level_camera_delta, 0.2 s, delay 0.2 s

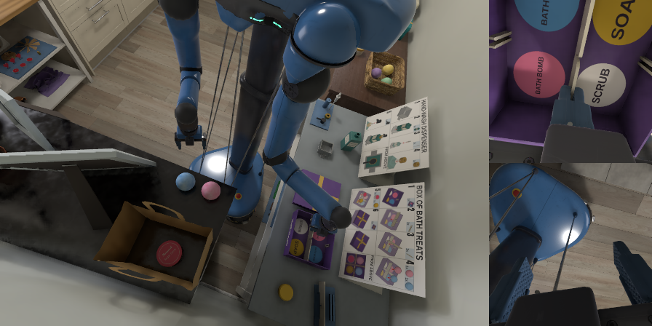R -125 868 490, 0 100 0, -100 0 -7, 94. L 419 947 163, 0 100 1, -95 0 32, 2. Base. Camera 1003, 11 90 43, 99 -12 0

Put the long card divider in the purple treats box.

R500500500 L500503500500500500514 B500500500
